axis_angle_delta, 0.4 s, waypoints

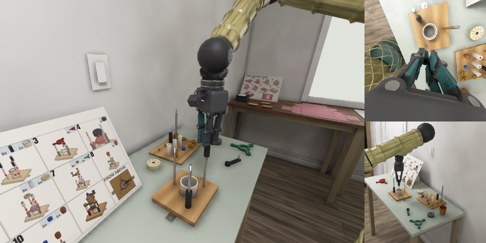R 690 -209 202, -1 1 -100, 46 -89 -1, 14. Base. Camera 769 244 423, 0 -94 -35, -100 -1 3

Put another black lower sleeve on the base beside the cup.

position: 0.0 0.0 -6.7; gripper: 0.9
base: 0.0 0.0 0.0
